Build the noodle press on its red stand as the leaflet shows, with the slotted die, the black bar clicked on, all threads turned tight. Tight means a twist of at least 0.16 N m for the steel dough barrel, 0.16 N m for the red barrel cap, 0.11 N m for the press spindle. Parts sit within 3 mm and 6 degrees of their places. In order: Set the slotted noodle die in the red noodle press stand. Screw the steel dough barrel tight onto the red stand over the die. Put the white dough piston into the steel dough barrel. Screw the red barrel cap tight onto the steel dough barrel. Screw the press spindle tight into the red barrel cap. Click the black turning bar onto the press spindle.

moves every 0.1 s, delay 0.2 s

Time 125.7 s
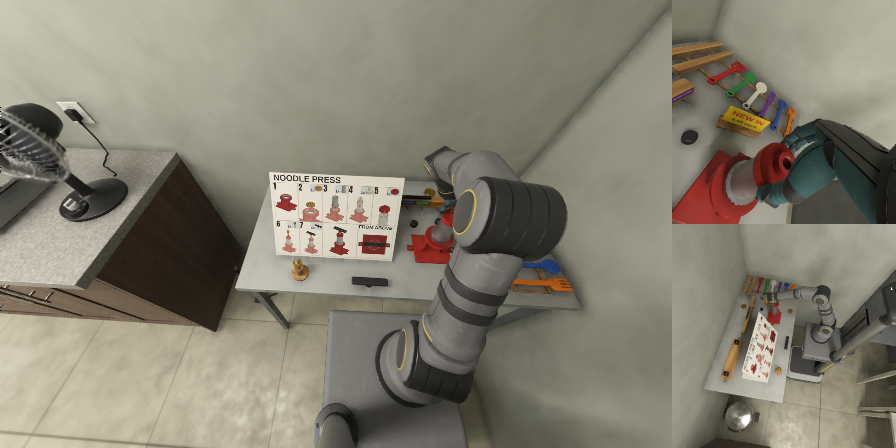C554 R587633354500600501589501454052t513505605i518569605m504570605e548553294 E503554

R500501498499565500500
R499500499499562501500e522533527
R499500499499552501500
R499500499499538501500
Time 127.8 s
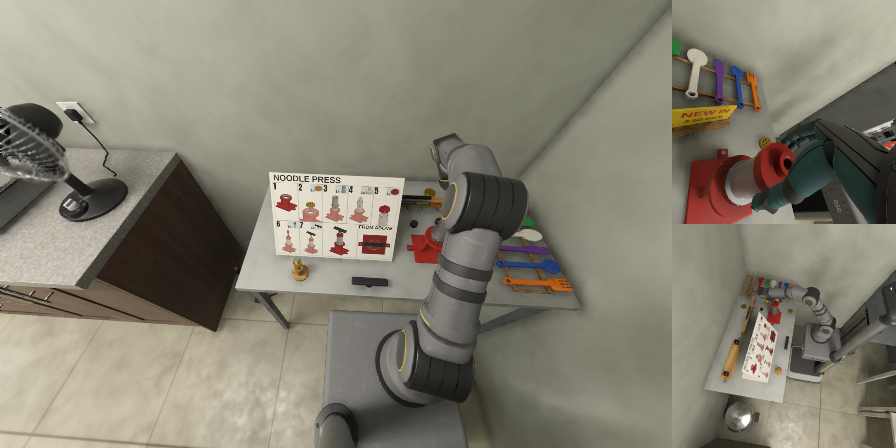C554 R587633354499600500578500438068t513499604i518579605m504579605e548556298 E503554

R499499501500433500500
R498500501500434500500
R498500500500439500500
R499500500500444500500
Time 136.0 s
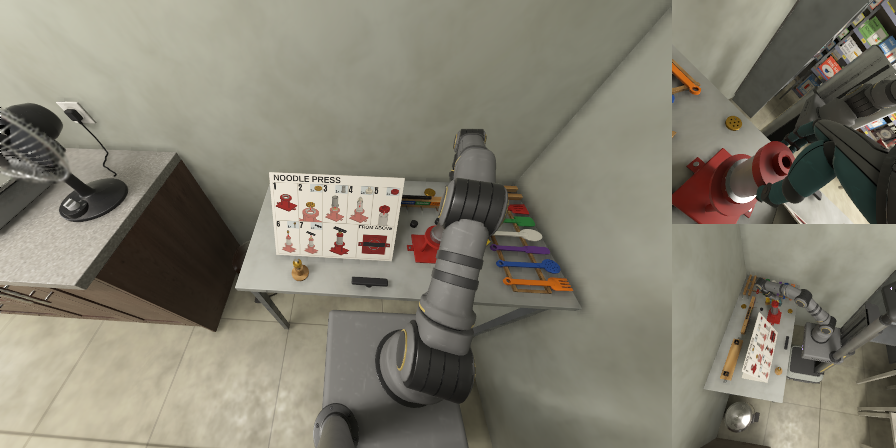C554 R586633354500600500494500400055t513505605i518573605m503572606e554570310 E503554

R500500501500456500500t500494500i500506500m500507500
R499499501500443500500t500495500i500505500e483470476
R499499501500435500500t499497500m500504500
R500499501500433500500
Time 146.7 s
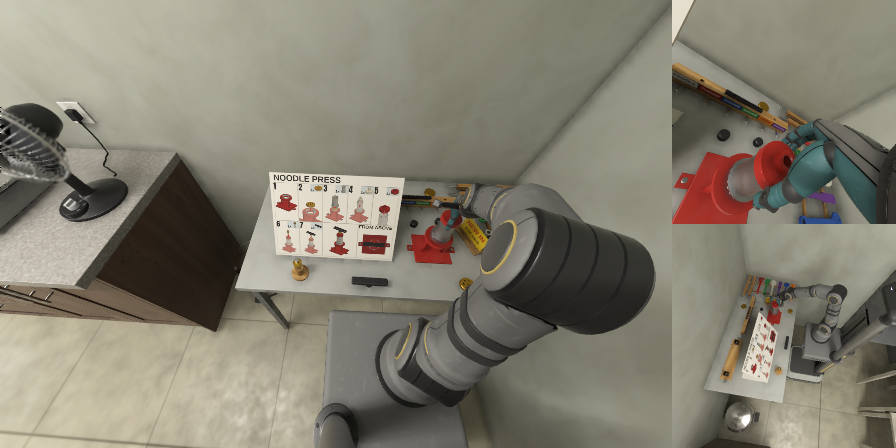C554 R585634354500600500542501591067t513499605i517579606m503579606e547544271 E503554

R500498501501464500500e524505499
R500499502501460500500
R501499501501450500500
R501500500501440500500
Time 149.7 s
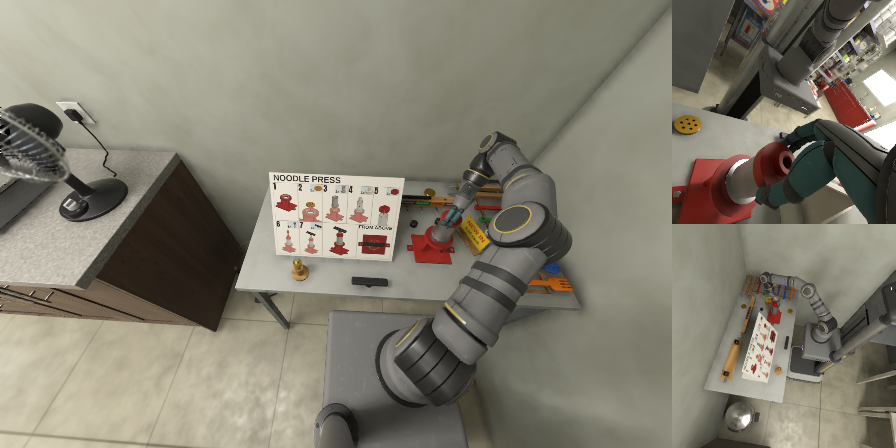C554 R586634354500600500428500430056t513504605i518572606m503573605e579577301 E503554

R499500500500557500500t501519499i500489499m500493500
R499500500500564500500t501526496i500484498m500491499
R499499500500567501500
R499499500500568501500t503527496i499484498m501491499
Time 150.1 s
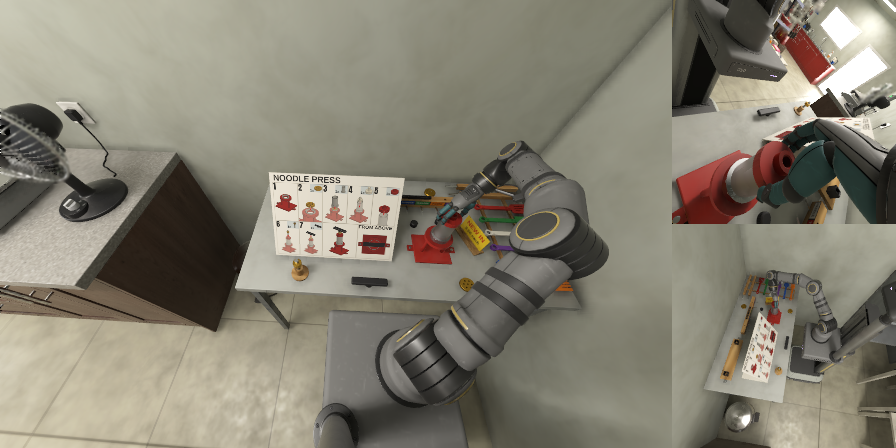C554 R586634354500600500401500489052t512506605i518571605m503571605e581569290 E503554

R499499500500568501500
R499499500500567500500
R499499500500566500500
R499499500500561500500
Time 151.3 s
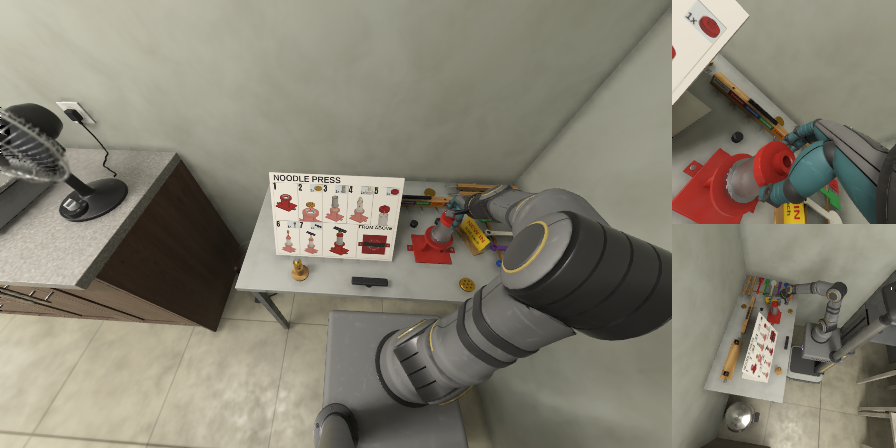C554 R586634354500600500526500597052t511507604i518571605m504571605e550545270 E503554

Rt508526496
R500499500
hold
hold
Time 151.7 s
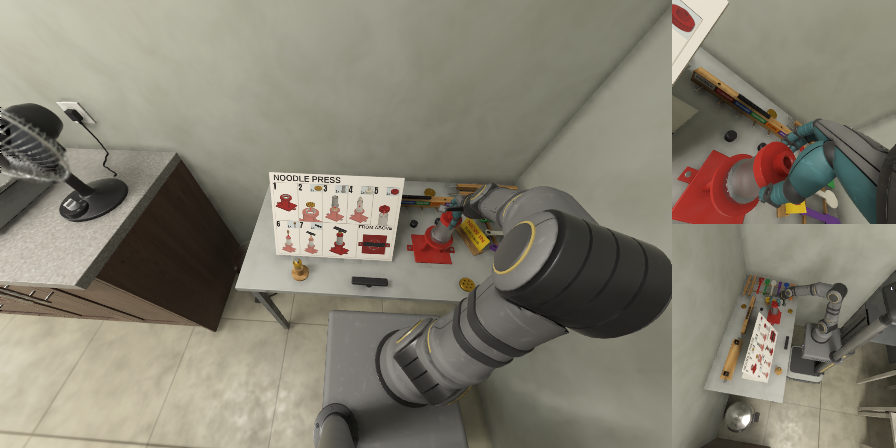C554 R586634354500600500534500594052t512507605i518571605m504571605e549545271 E503554

hold
hold
R501498500
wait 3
R501499500500502500500
R501499500500505500500t507526496i498484498
R501499500500507500500
R501498500501507500500
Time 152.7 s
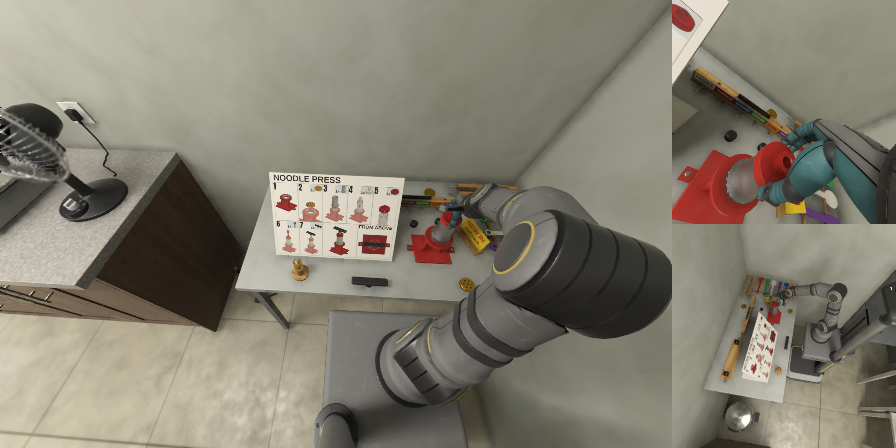C554 R586634354500600500535500594051t513507605i519571605m504571605e549545271 E503554

R501498500501506500500
R501498499500506500500
R501499499500505500500
R501499499500505500500
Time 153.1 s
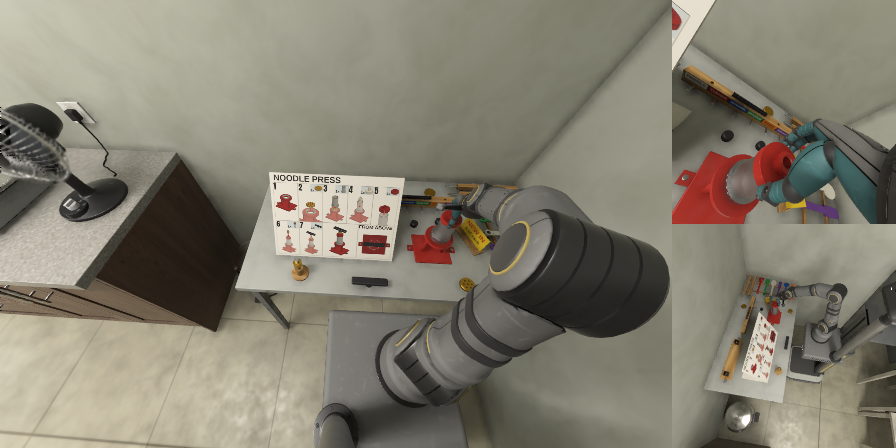C554 R586634354500600500542500591051t514506605i518570605m504571605e548545271 E503554

R501498499500504500500
R501499499500505500500
R501499499500506500500
hold
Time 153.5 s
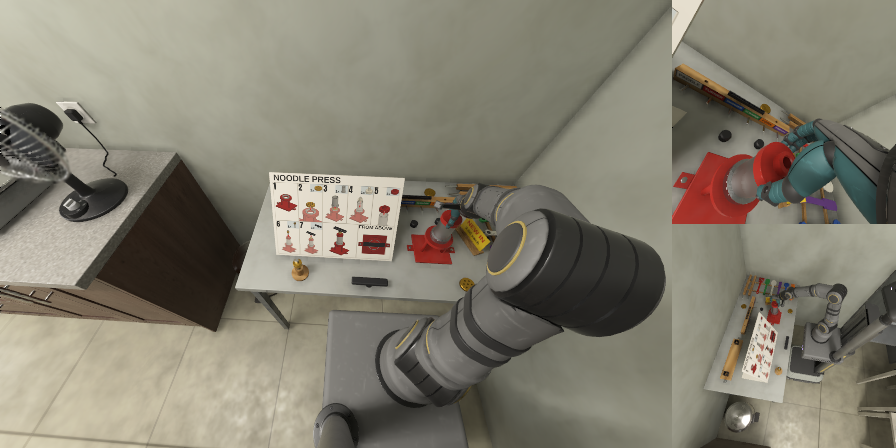C554 R586634354500600500546500589051t514507605i518570605m504571605e547544271 E503554

hold
R501498499
hold
hold
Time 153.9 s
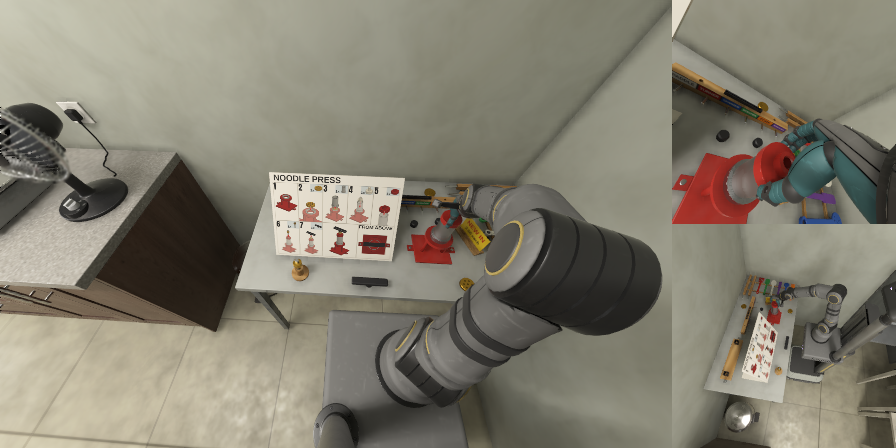C554 R586634354500600500550500587051t513507605i518570605m504571605e547544271 E503554

Rt503514499i499492499m500495499
Rt499500500i500499500m500499500
Rt500499500i500501500m500501500
Rt501498500i500501500m500501500
Rt501498500i500502500m500502500
Rt500498500i500502500m500503500
Rt500494500i499507500m500507500
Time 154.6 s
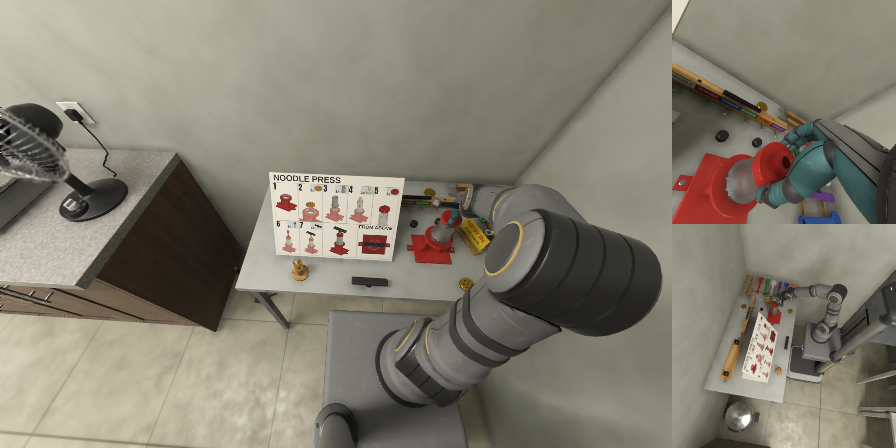C554 R586634354500600500550500586057t513504605i519573605m504574605e547544271 E503554

Rt500495500m500505500
Rt500497500i499504500
hold
R501494501
R501484501
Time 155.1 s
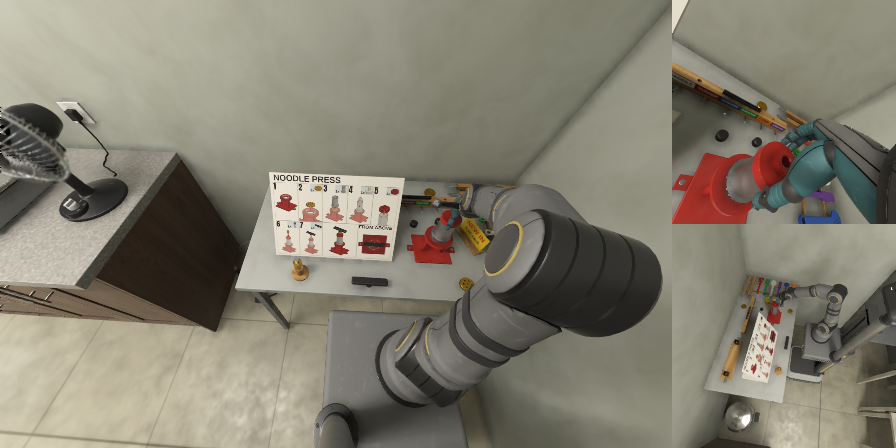C554 R586634354500600500550500586067t513499605i518579605m504579605e547544271 E503554

R496473501500498500500
R487467501501495500500
R471471501503488500500
R452481501504479499500
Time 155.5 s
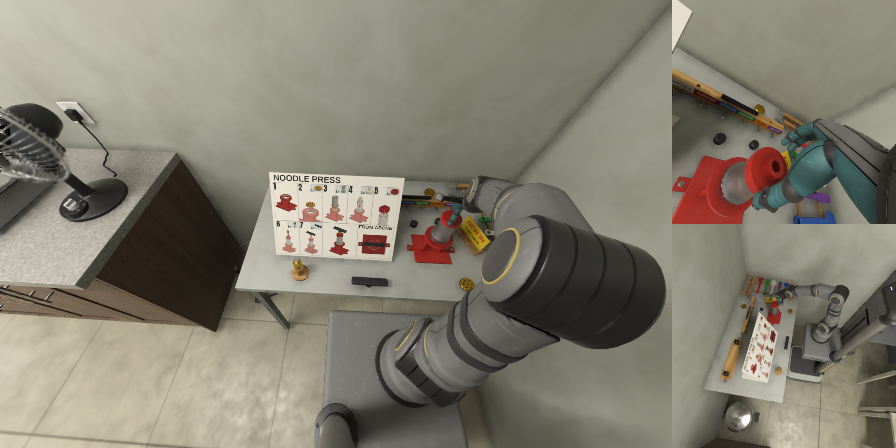C554 R584625354500600501548500588067t513499605i518579605m504579605e543544267 E503554

R437491500505472499500
R430499498505468499500
R429504497504467499500
R430508495503467498500
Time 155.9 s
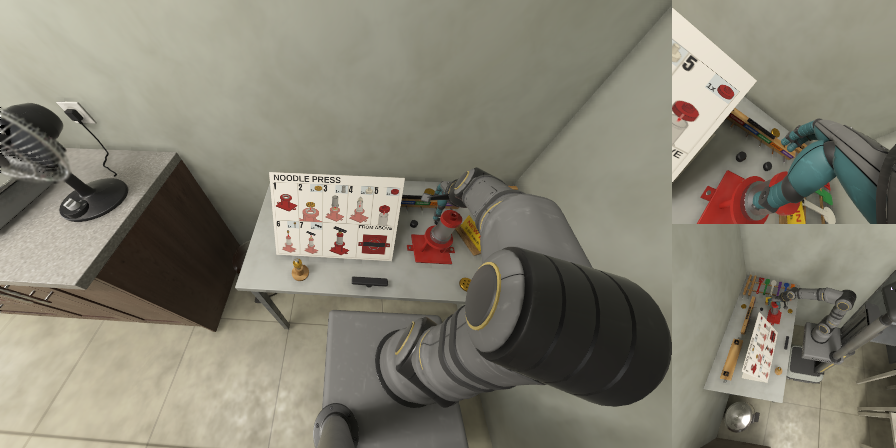C554 R563621354500600506519494598067t513499605i518579605m504579605e537543258 E503554

R430510493502467498500
R430512491502466497500
R431513489501465497500
R432514488500465497500
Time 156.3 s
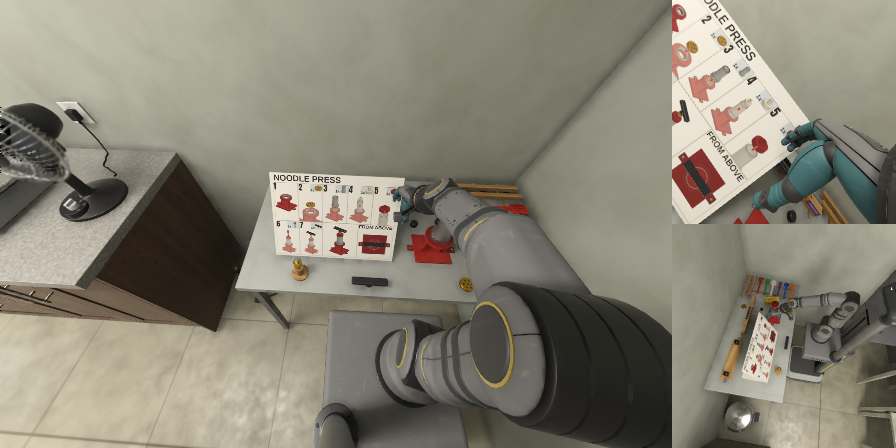C554 R537624352500599510476490597067t513499605i518579605m504579605e537543254 E503554

R432515486499465497500
R432516484499465498500
R433517482498465498500
R434518480497465498500
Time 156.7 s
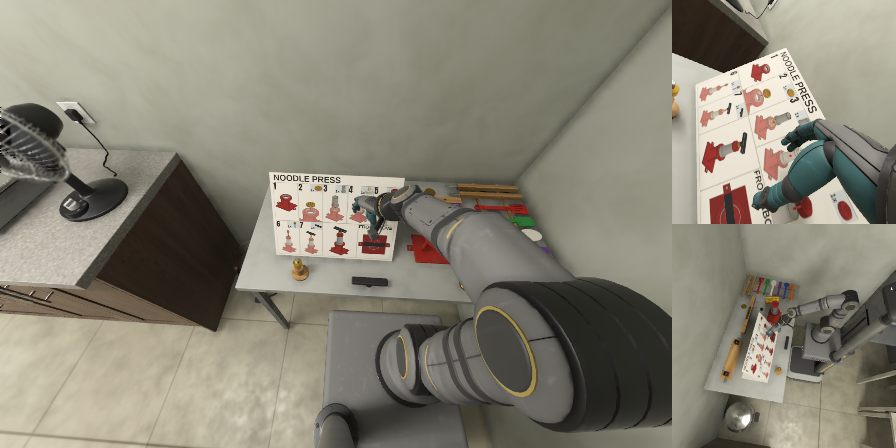C554 R512629346500599510436492577067t513499605i518579605m504579605e539543258 E503554

R435520479497465497500
R436521477496465498500
R439522476495467498500
R443523476495469499500
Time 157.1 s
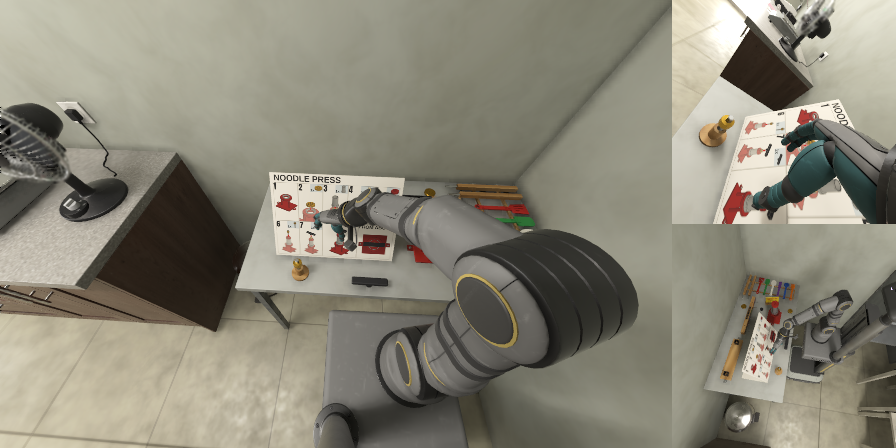C554 R487636338500600507409498541067t513499605i518579605m504579605e536544269 E503554

R453522479496474500500
R466520485497480501500
R481515491498488501500e495509523
R492508496
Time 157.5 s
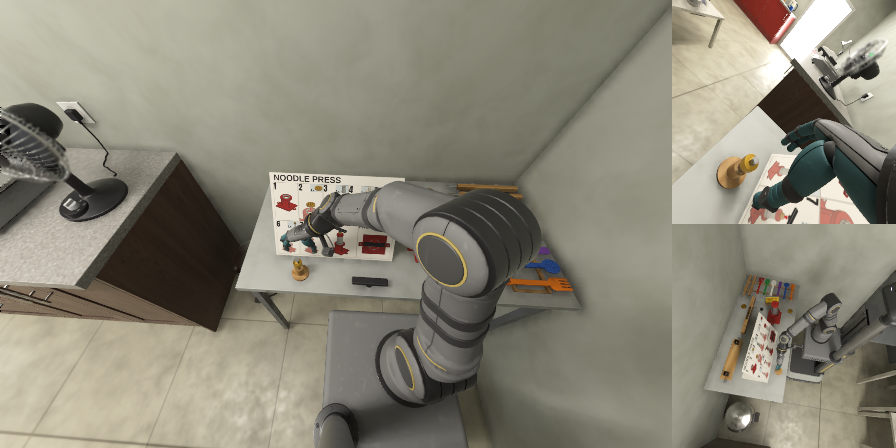C554 R469645330500600501400500508067t513499605i518579605m504579605e531547282 E503554

hold
hold
hold
hold
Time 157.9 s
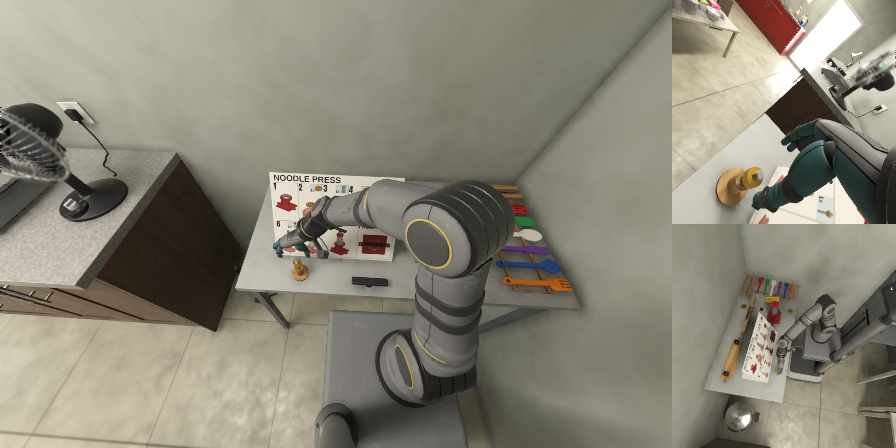C554 R467647329500600500400500503067t513499605i518579605m504579605e531549285 E503554

hold
R502500501
hold
hold
R501499501
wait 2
R501509501499500499500t500502500i500498500m500497500
R501518501t500508500i500492500m500495500
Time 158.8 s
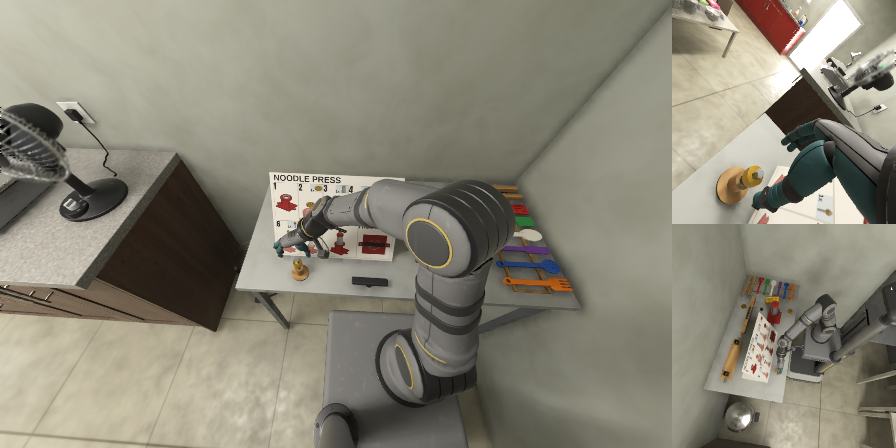C554 R467647329500600500400500503067t513499605i518579605m504579605e531549285 E503554

R500522501t499510500i500490500
R500521500t499504500i500496500m500495500
R501519500t500503500i500496500m500495500
R501518500t500503500i500498500m500495500
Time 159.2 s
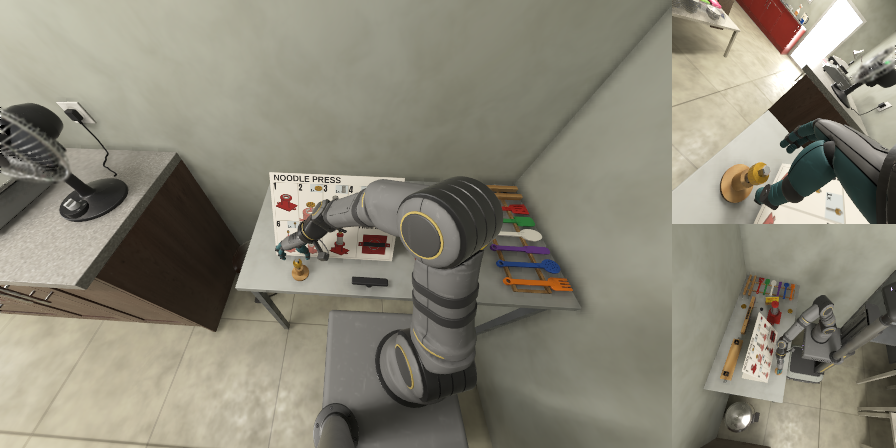C554 R467653329501600499400501503054t513506605i518571606m504575605e530552290 E503554

R501517500t501511499i500493499
R501516500t500501500i500499500
R501511500t500507499i500495499m500496499
Rt500496500i500503500m499500500
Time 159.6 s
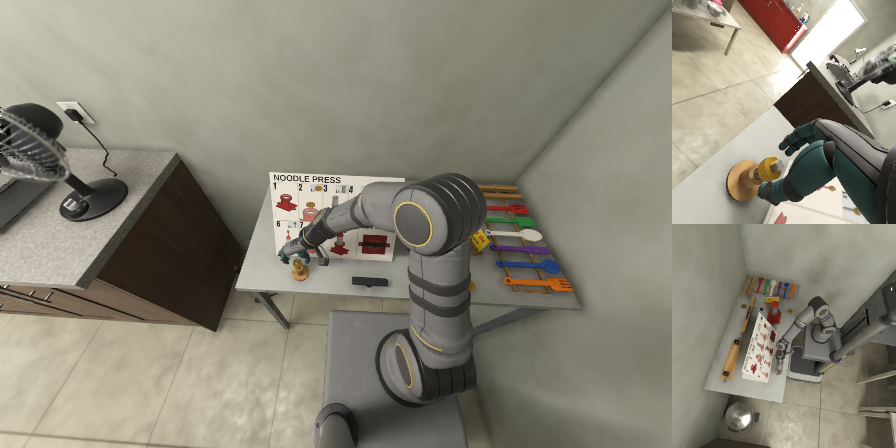C554 R467660329501600499400501503043t513512604i517567605m504570605e530555295 E503554

Rt500497500
hold
hold
Rt500503500i500497500m500497500
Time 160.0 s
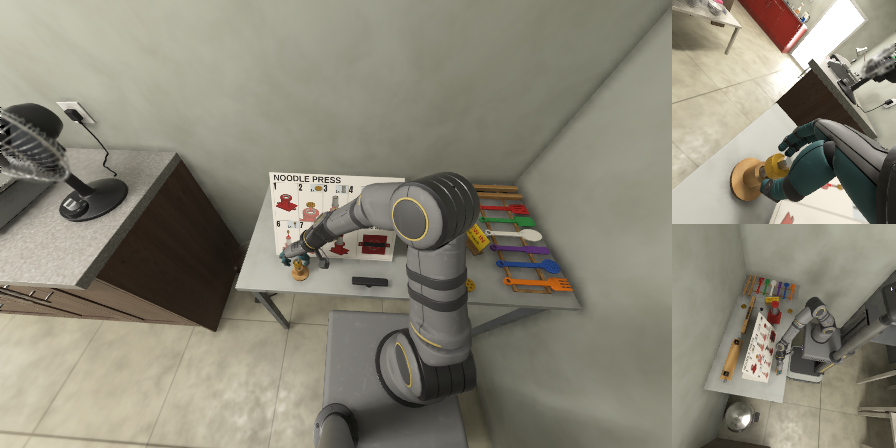C554 R467662329501600500400501503046t513510604i518569605m503569605e530555297 E503554

Rt500505500i500495500m500495500
Rt500505500i500495500
Rt500505500i500495500m500495500
Rt500504500i500495500m500495500
Rt500504500i500496500m500495500
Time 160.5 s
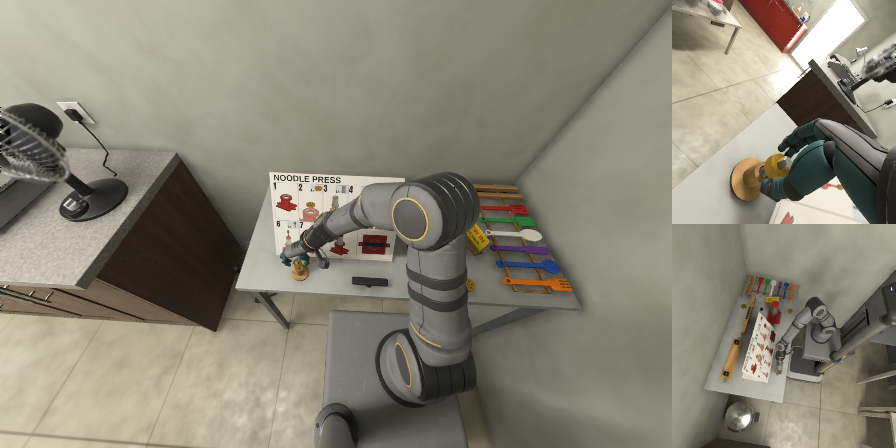C554 R467662329501600500400501503038t513514604i517565605m503565605e530555297 E503554

Rt500504500i500496500m500495500
Rt500504500i500496500m500495500
Rt500504500i500496500m500495500
Rt500504500i500496500m500495500
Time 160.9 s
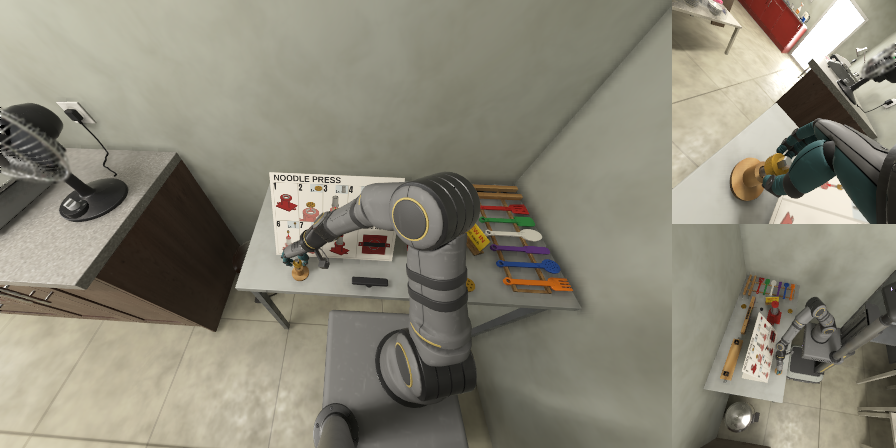C554 R467662329501600500400501503028t513519605i517559605m503559605e530555297 E503554

Rt499500500i500496500m500499500
Rt500505499i500498500m501498499
Rt501514496i500494498m501496498
Rt502522493i500489496m501494497
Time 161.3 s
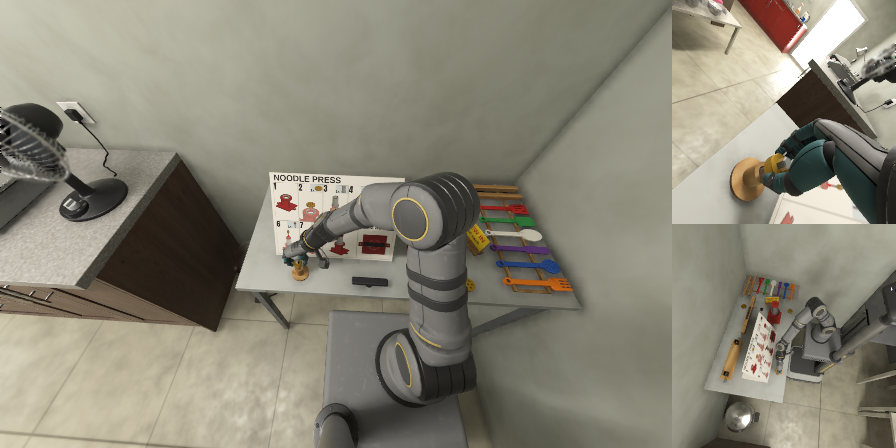C554 R467662329501600500400501503024t513519605i518556605m503556606e530555296 E503554

R501498500t502522493i500488496m500493497
R501492500i499487496m500491497
R501485500
R500480500
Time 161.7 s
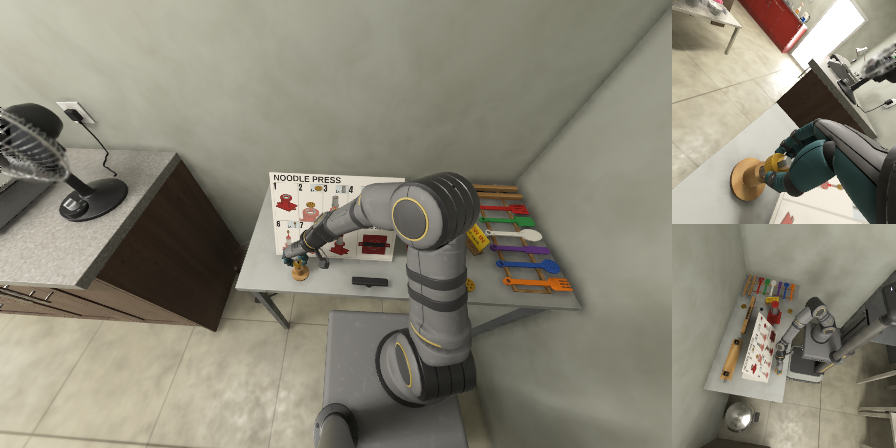C554 R467662329501600500400501503020t513522604i518556605m504556605e530555296 E503554

R500477500t502521493m500492497
R500475500
R501475501
R501477501
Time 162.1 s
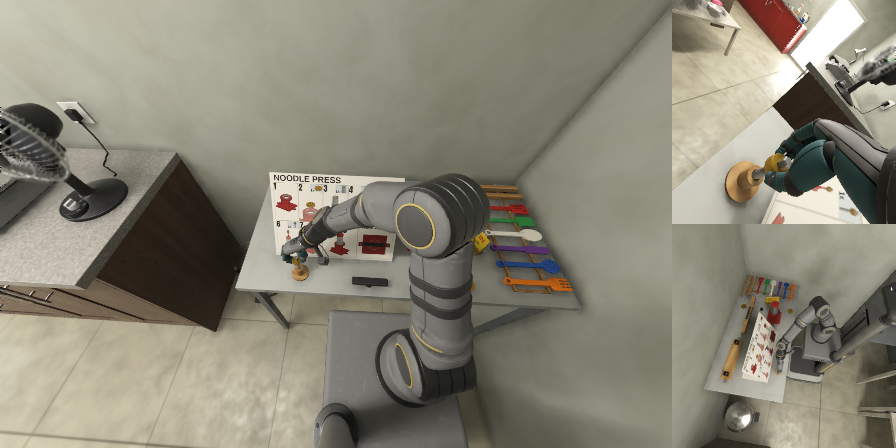C554 R467655329501600500400501503020t513522604i517556605m503555605e530551290 E503554

R501480500
R501487500
hold
R501498501
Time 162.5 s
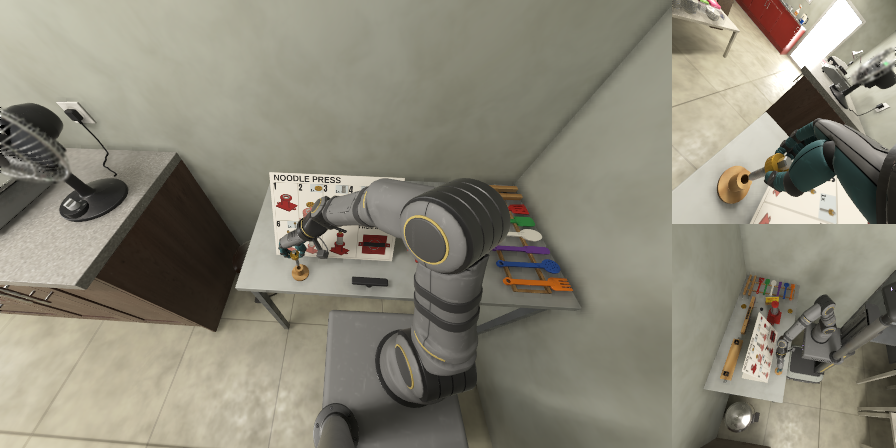C554 R467647329501600500400501503020t513522604i517556605m503555605e531549285 E503554

hold
hold
R510492502500501500500
R522484504500502500500
R538477506500504500500
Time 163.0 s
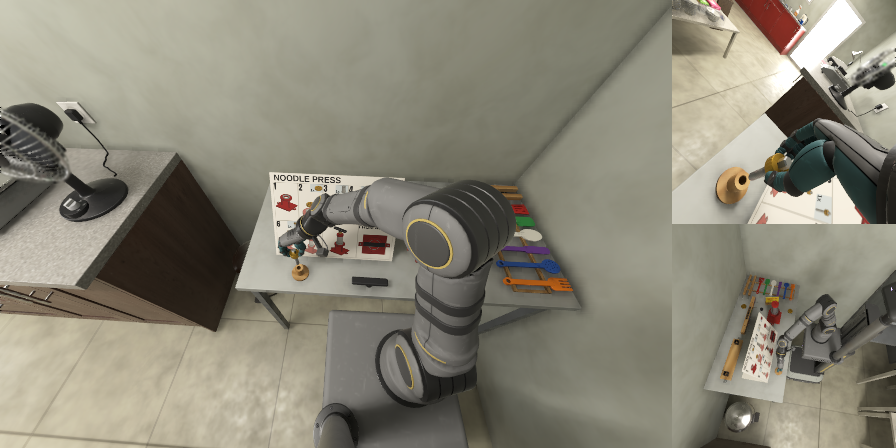C554 R467646329501600500400501503020t513522604i517556605m503555605e531548284 E503554

R551474508500505500500
R560472510500506500500
R565472511500506500500
R567473512500506500500
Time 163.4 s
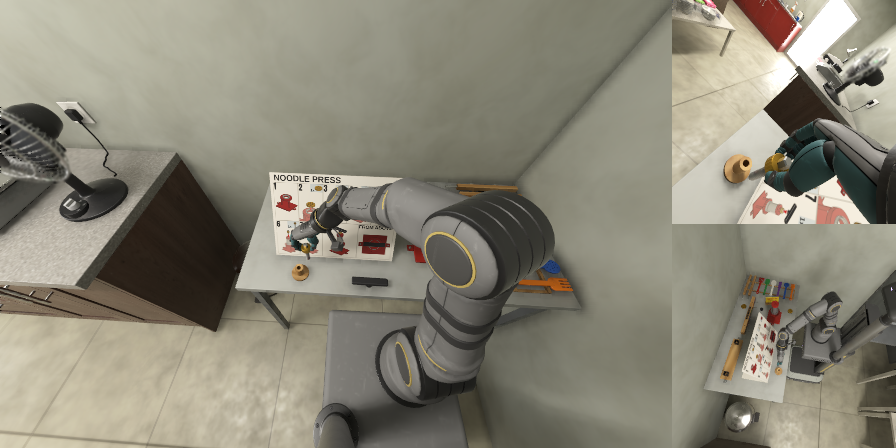C554 R481638332500600500400500508020t513522604i517556605m503555605e536545274 E503554

R568475512499506500500
R568475513499507500500
R568476513500507500500
R569476514500507500500
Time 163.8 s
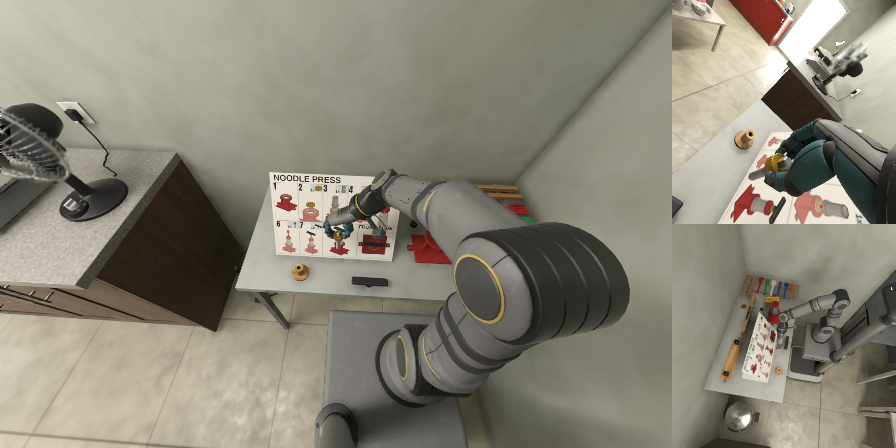C554 R506628336500600500401500516020t513522604i517556605m503555605e539543267 E503554

R569477514500507499500
R569478515500507499500
R569479514500507499500
R569480515499507500500
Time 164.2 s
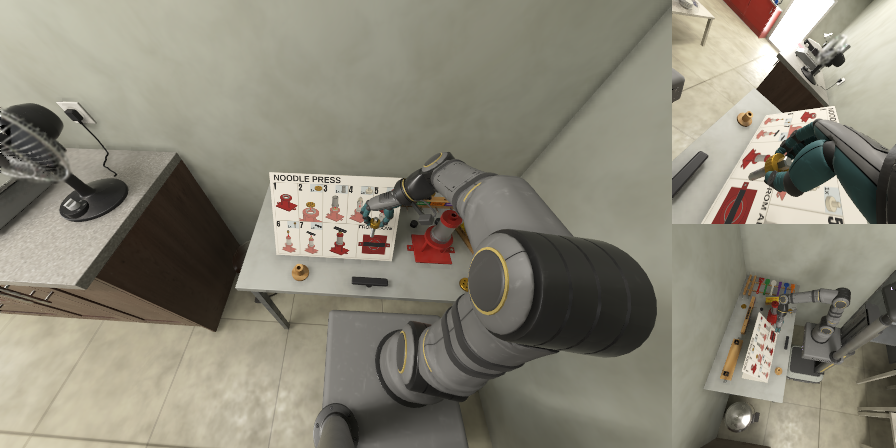C554 R531619341500600500403500525020t513522604i517556605m503555605e542543267 E503554

R569480515499507500500
R569482516500506500500
R568483515500506499500
R566487515500506499500
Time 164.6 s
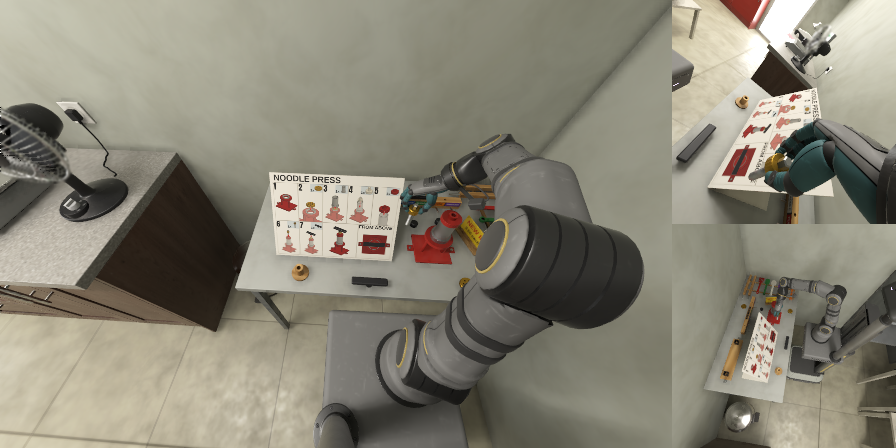C554 R556611347499600500406500534020t513522604i517556605m503555605e547546276 E503554

R561491514500507500500
R548499511
R533504508501503500500
R517505504501502499500
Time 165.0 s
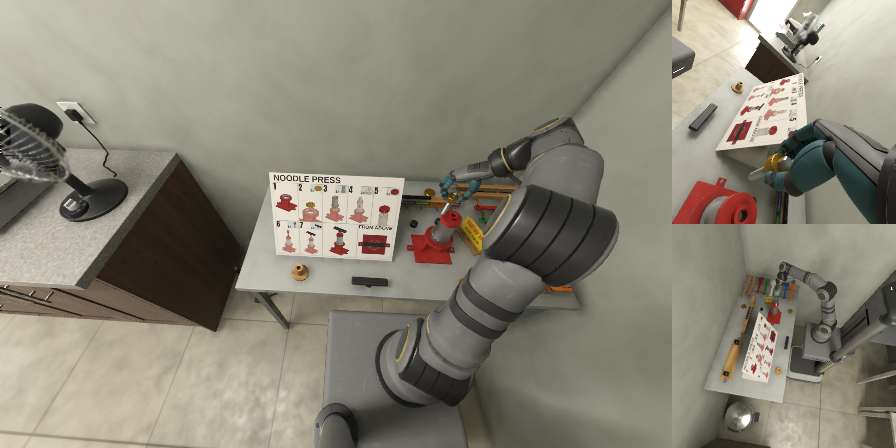C554 R580607352499600499409500541020t513522604i517556605m503555605e556551286 E503554

hold
hold
hold
hold
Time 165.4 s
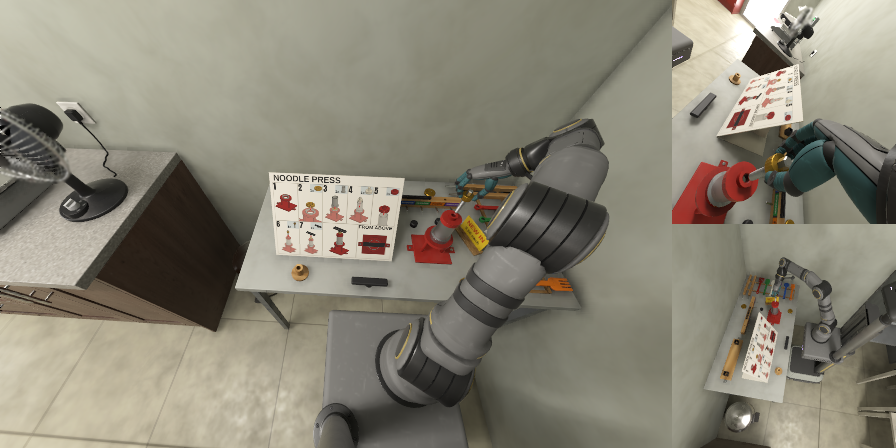C554 R586609354500600500410500543020t513522604i517556605m503555605e559553288 E503554

Rt501521493m501492497
hold
R499499500
hold
hold
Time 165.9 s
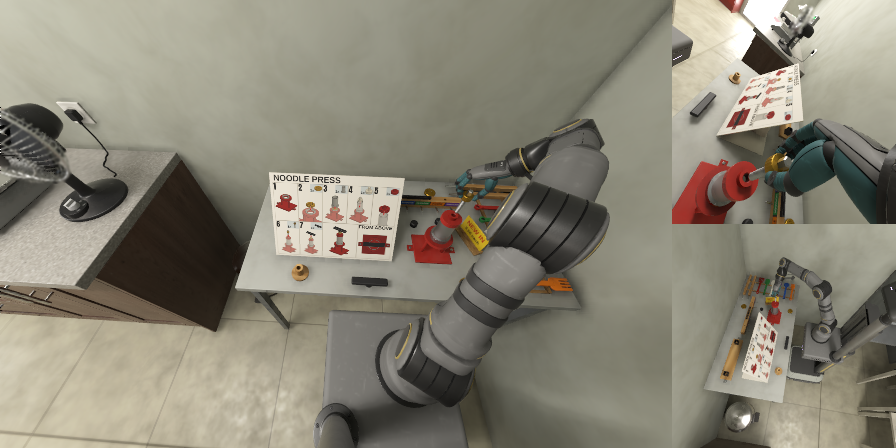C554 R586609354500600500410500543020t513522604i517556605m503555605e558553288 E503554

hold
R499505500499500500500
R499509500
R499512500
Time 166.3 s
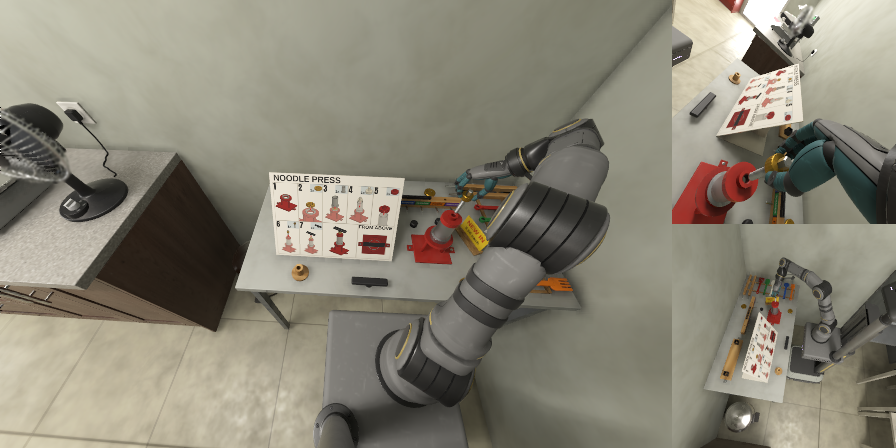C554 R586609354500600500410500543020t513522604i517556605m503555605e558553288 E503554

R500511501
R500513501
R500516500
R500521500
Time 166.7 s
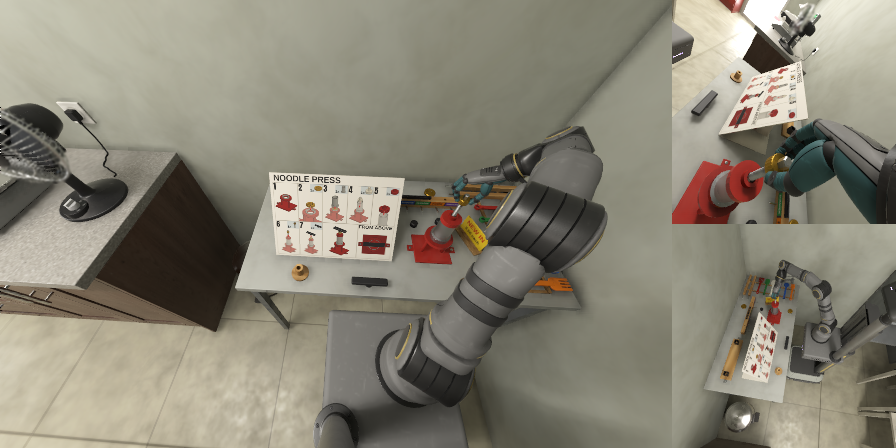C554 R586614354500600500410500543020t513522604i517556605m503555605e559553289 E503554

R500523500
R500520500
R500514500
R500507500
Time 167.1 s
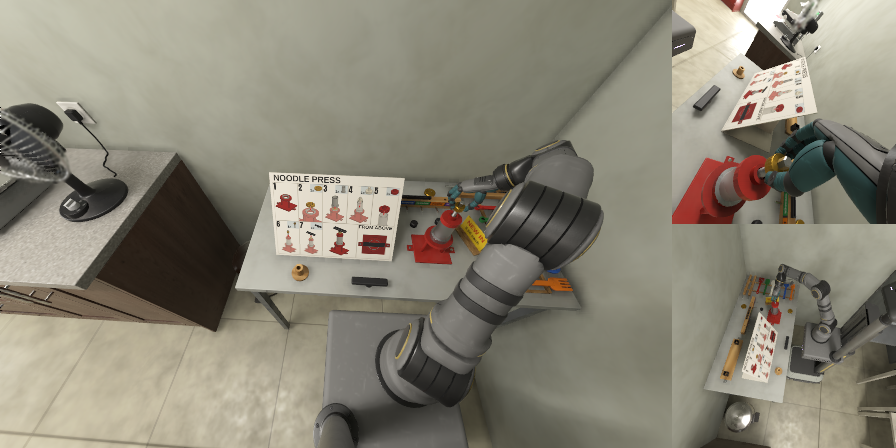C554 R585622354500600499410500543020t513522604i517556605m503555605e560554290 E503554

hold
hold
R500502500500505500500
R500502500500511500500
R499502500500522500500
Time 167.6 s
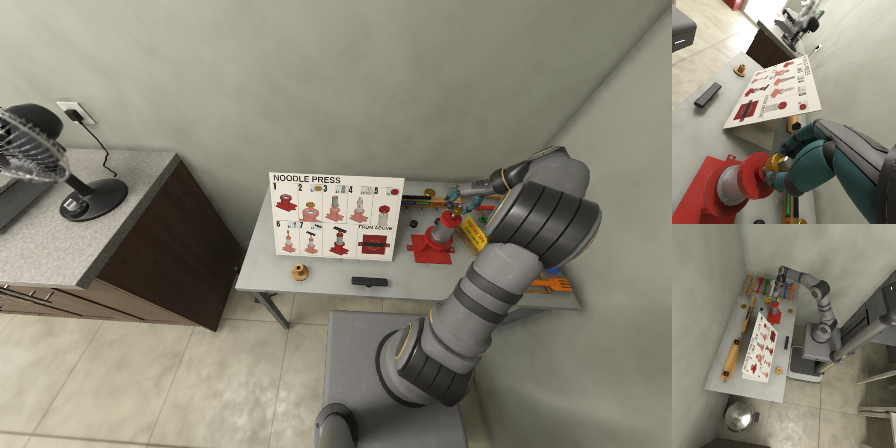C554 R586623354500600500410500544020t513522604i517555605m503555605e560554290 E503554

R499502500499534500500
R499502501499547500500
R499502501500557500500
R499502501500563500500
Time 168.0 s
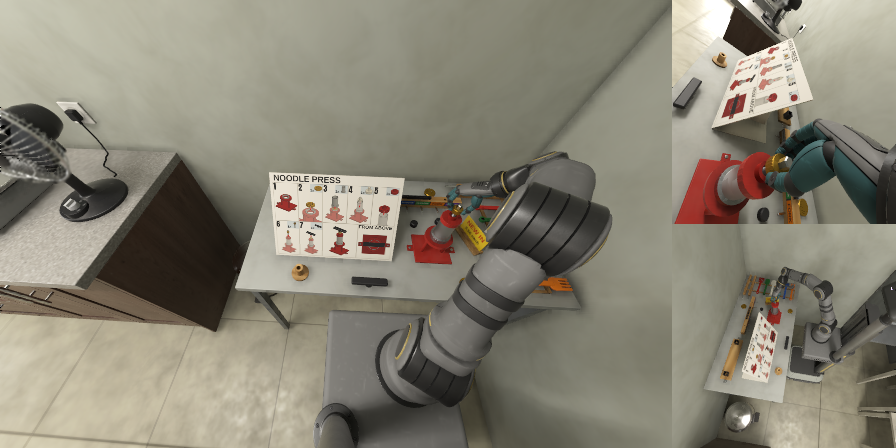C554 R585623354500600500428501570020t512522604i517555605m503555605e554549283 E503554

R499502500500563500500
R500502500500554500500
R500502500500544500500t505520494
R500502500500537500500
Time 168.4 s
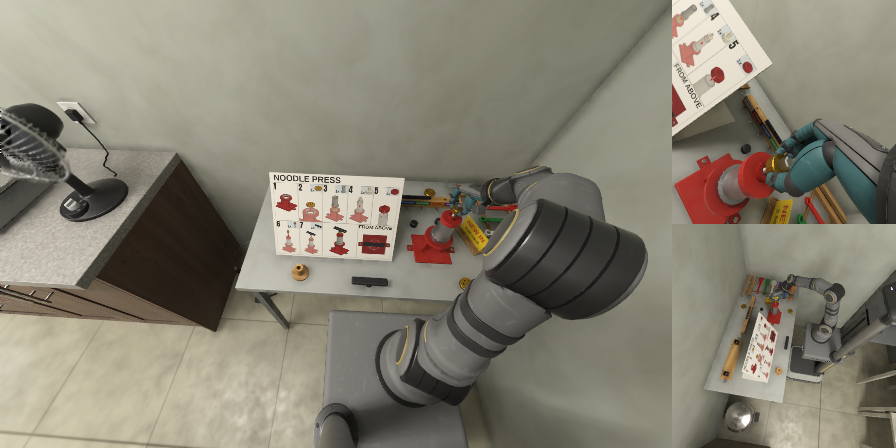C554 R585623354500600499498501600020t511523604i517555605m503556605e546544270 E503554

R500502500500535500500
R499502501500534500500
R499502501500534500500
R499502501500534500500
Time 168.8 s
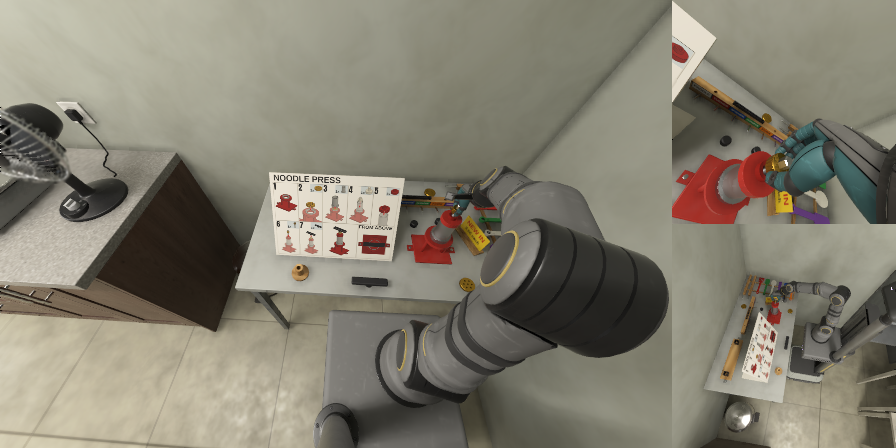C554 R585624354500600499544501590020t513523604i518556605m503556605e543544267 E503554

R500502501500540500500
R500502501500550499500
R501501501500559499500
R501501501500564499500
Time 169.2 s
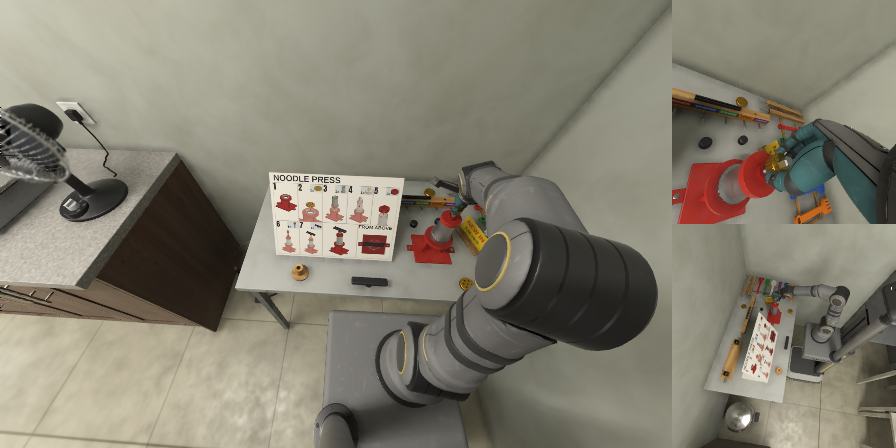C554 R585624355499600499580502560020t513523604i518556605m503556605e542544271 E503554

R501501501500565499500
R501501500499566499500
R501501500499566499500
R500501500499565499500
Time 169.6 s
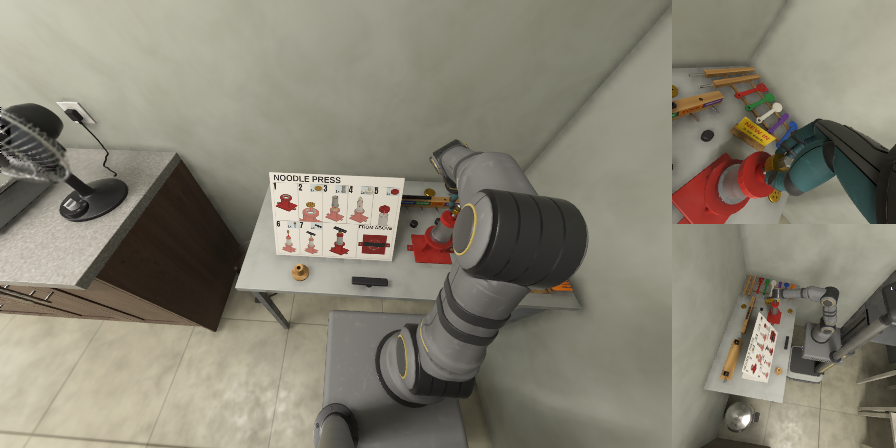C554 R586624355499600500599501484020t513523604i517556605m503555605e542549288 E503554

R500501500499560499500
R500501500500549500500
R500501500500534500500
R500501500500518500500
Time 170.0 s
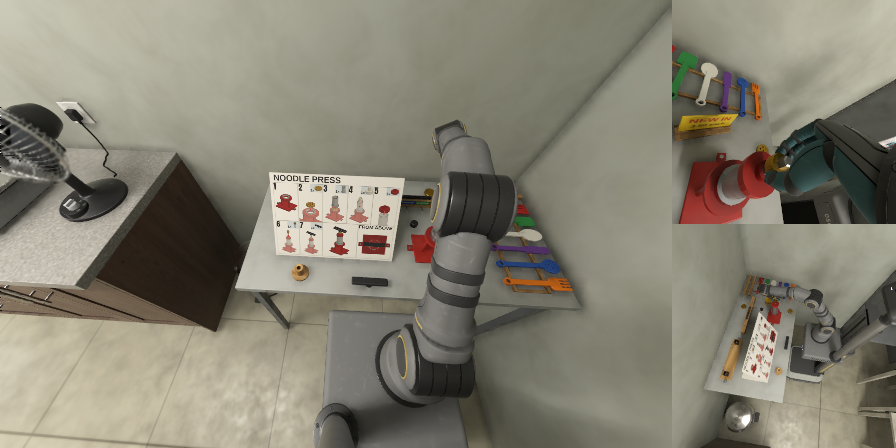C554 R586624354500600500557500418020t514523604i517556605m503555605e545560303 E503554

hold
hold
hold
Rt501511497i500492498m500495499
